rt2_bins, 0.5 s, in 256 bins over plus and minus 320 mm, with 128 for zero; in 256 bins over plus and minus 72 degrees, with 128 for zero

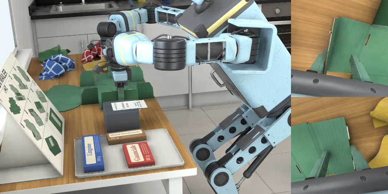R 514 -340 18, 1 10 -100, -1 -100 -10, 50. L 516 94 37, 1 -12 -99, 0 -99 12, 51. Base. Camera 668 1635 570, -15 -93 -33, -98 18 -5

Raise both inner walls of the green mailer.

0 128 141 142 135 128 128 140 128 125 123 130 128 128 137 128 128 128
